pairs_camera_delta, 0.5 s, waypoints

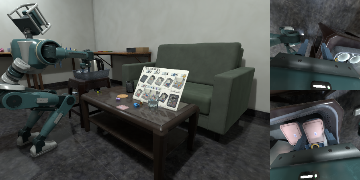R -530 -173 1643, 0 96 26, -62 21 -75, 61. L -832 -252 1630, 1 96 26, 66 -20 72, 45. Base. Camera 817, -1 -96 -26

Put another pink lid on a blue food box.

R: position x=+1 y=+6 z=+0 rotation rx=+0.1 ry=-0.2 rz=-0.1 grip=+15
